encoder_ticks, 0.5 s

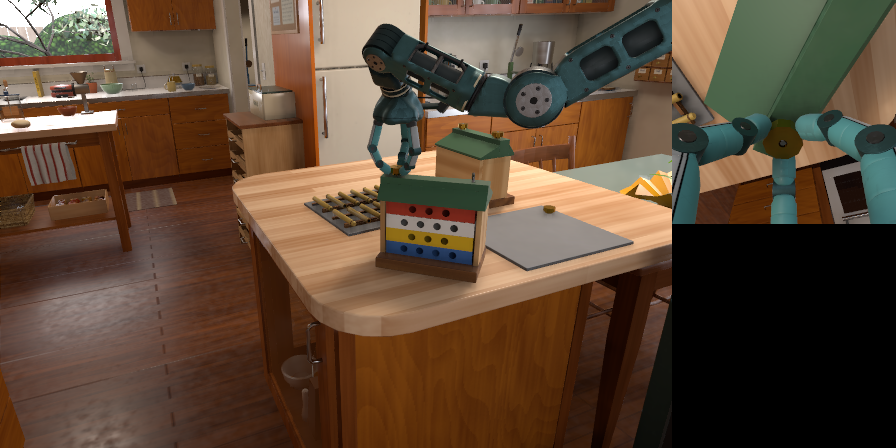R joints 43 49 66 -44 -113 -103, 413 -412 1120, 0 0 -100, 76 65 0, 23, tips 0 -20 151, 16 9 151, -18 10 151. Torso joints 834. Base. Camera 886 432 1377, -34 -87 -37, -92 38 -3
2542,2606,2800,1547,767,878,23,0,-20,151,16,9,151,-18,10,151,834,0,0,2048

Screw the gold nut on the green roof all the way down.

2556,2520,2988,1678,939,491,28,0,-23,151,19,11,151,-20,12,151,834,0,0,2048
